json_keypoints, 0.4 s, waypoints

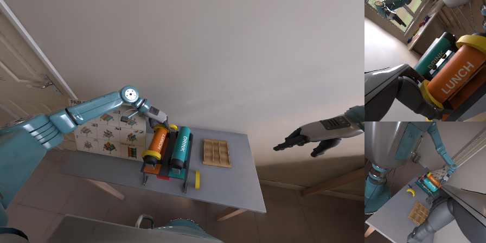R 371 -312 1081, 0 0 -100, 6 100 0, 63, tips 15 -6 125, 15 100 126, 6 44 74. L 513 169 948, 15 -4 -99, 5 100 -3, 54, tips 16 2 125, 15 -89 128, 6 -45 62. Base. Head 8 47. Camera 130 11 1417, 68 10 -73, 14 -99 0
{"right": {"points": [370.9, -311.4, 1201.0, 368.4, -353.2, 1081.1, 373.7, -270.3, 1080.9], "thumb": [15.1, -6.3, 124.7], "index": [15.1, 99.7, 125.6], "middle": [6.3, 43.7, 74.3]}, "left": {"points": [495.1, 173.0, 1066.5, 514.3, 205.4, 946.8, 510.9, 131.9, 949.0], "thumb": [16.2, 1.5, 125.2], "index": [15.2, -88.7, 127.9], "middle": [6.1, -45.4, 62.3]}, "base": [0.0, 0.0, 0.000], "head": [0.140, 0.812]}

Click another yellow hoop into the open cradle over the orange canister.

{"right": {"points": [370.4, -311.3, 1201.0, 368.0, -352.9, 1081.1, 373.2, -270.3, 1080.9], "thumb": [15.1, -6.4, 124.9], "index": [15.2, 99.7, 125.7], "middle": [6.3, 43.7, 74.4]}, "left": {"points": [494.8, 173.8, 1066.2, 514.3, 208.9, 946.6, 510.6, 131.5, 948.4], "thumb": [16.1, 4.7, 125.0], "index": [14.9, -91.8, 127.7], "middle": [6.2, -45.4, 62.2]}, "base": [-0.1, 0.1, 0.000]}
